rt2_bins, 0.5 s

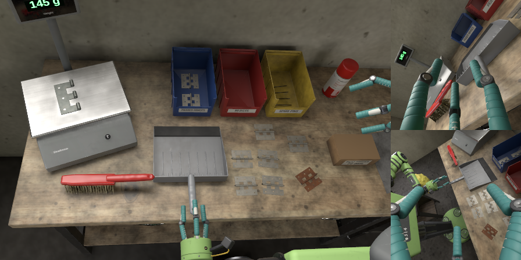R 404 -69 475, 6 80 -60, 99 1 11, 102. L 304 256 122, 100 0 -1, 0 -87 -50, 51. Camera 36 366 1039, 49 -12 -86, -6 -99 11

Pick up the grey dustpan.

0 128 128 128 128 128 128 0 128 127 112 128 128 128 127
